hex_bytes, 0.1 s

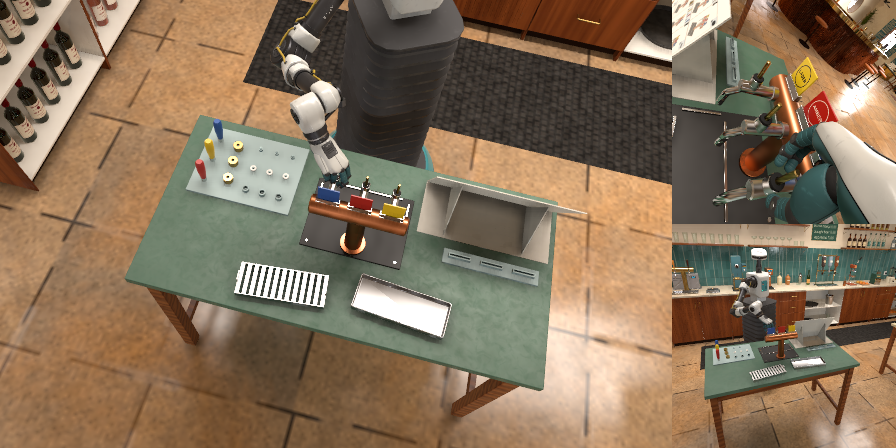R 77 1323 824, 3 100 -3, 66 -4 -75, 31, tips 15 23 125, 23 69 125, 6 70 125, -10 42 63, -21 38 57. Base. Camera 1552, 5 89 45, 100 -6 0

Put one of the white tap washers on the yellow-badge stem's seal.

8008007C5800800800AC380080080080080080080080080080080080E800800800800800800
